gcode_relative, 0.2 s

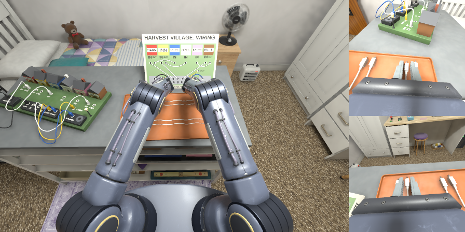R 624 -268 35, 4 -86 -52, -100 -5 0, 18. L 604 234 36, -4 85 -52, 100 5 0, 18. Base. Head 0 54. Camera 37 0 697, 58 0 -81, 0 -100 0

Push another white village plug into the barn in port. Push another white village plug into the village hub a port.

T1 G91 G1 X-0.2 Y-0.5 Z-6.7
T2 G91 G1 X0.2 Y0.2 Z-5.9 A0.0 B0.4 C0.0 S18.0
